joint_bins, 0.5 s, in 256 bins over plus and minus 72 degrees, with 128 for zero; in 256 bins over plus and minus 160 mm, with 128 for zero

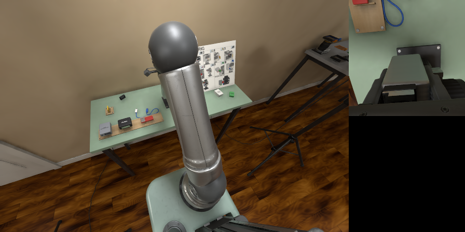R joints -13 28 -21 99 12 55 78, 560 -27 131, 0 0 -100, 100 -1 0, 48. Torso joints 463. Base. Camera 2 125 665, 55 -21 -81, -35 -94 0

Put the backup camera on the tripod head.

129 131 128 123 129 130 128 87 128 128 128 128
